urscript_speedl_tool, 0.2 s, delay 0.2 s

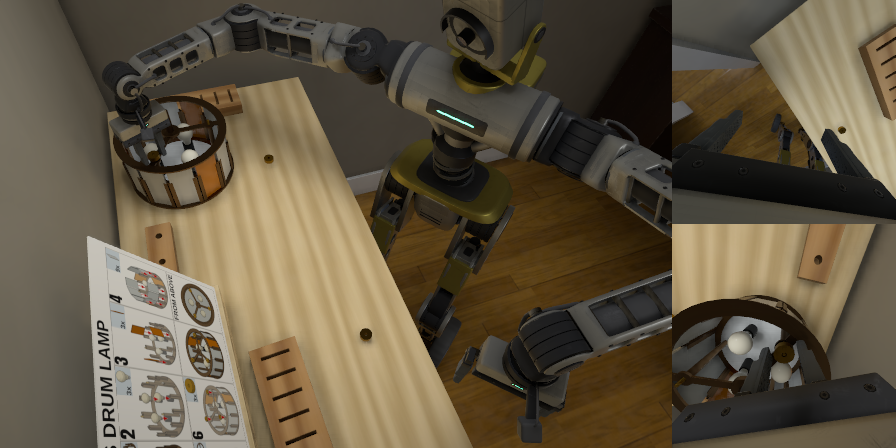R -401 812 770, 0 100 0, -72 0 -69, 35. L 274 727 206, -1 100 0, -89 -1 45, 110. Base. Camera 969, 3 81 58, 100 -4 0

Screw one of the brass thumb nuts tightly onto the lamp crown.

speedl(in_tool([0.000, 0.000, 0.000, 0.00, 0.00, -1.91]), a=5) # right
rq_move(173) # right
speedl(in_tool([0.000, 0.000, 0.000, 0.00, 0.00, 0.00]), a=5) # left
rq_move(0) # left
set_base([0.000, 0.000, 0.00])
